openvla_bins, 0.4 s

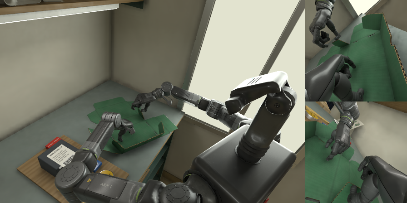R -92 57 1099, -54 72 44, -75 -17 -64, 26, tips 17 19 106, 16 77 107, 6 44 74, -10 40 66, -22 39 60. L -147 190 1004, -13 79 60, -47 48 -74, 40, tips 13 -12 119, 15 -89 123, 6 -44 75, -10 -40 66, -21 -39 60. Base. Camera 1621, 14 -80 -58

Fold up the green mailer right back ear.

124 136 119 118 112 133 79 128 126 129 128 128 128 128 128 128 128 128 128 128 128 128 128 128 128 128 128 128 110 128 129 128 128 128 128 128 128 128 128 128 128 128 128 128 128 128 128
